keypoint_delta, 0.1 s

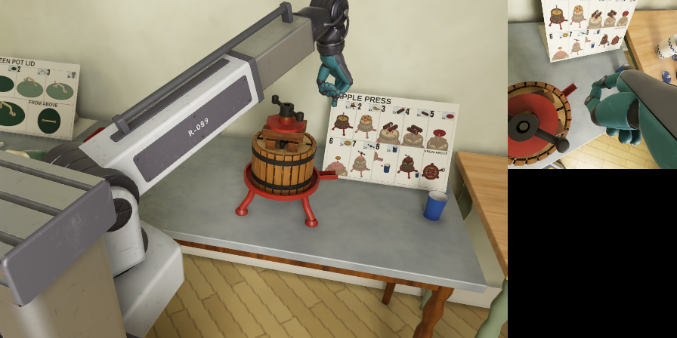R 183 394 963, -38 91 -13, 84 40 36, 0, tips 32 78 94, 29 110 116, 6 29 74, -8 26 68, -19 29 65. Base. Camera 771, 2 53 84, 100 -3 0

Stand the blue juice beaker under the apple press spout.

R537525501508504500515505507t500500500i500502499m500500500r500500501l501500500
